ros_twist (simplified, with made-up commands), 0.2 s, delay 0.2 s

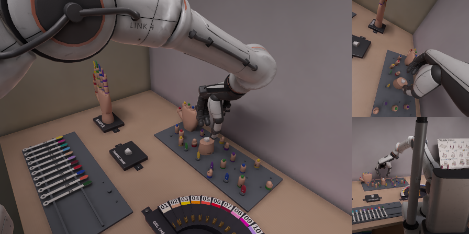R 729 314 110, 0 1 -100, 11 99 1, 52, tips 21 30 177, 33 103 178, 9 103 178, -14 57 94, -30 55 85. Base. Camera 372 -213 548, 34 77 -54, 92 -40 2

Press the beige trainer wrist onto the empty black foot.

twist: {linear: {x: -0.005, y: -0.001, z: -0.041}, angular: {x: 0.00, y: 0.00, z: -0.04}}
gripper: {position: 0.052}
thumb: {thumb_x: 0.000, thumb_y: 0.000, thumb_z: 0.000}
index: {index_x: 0.000, index_y: 0.000, index_z: 0.000}
middle: {middle_x: 0.000, middle_y: 0.000, middle_z: 0.000}
ring: {ring_x: 0.000, ring_y: 0.000, ring_z: 0.000}
little: {little_x: 0.000, little_y: 0.000, little_z: 0.000}
cmd_vel: {linear: {x: 0.000, y: 0.000}, angular: {z: 0.00}}
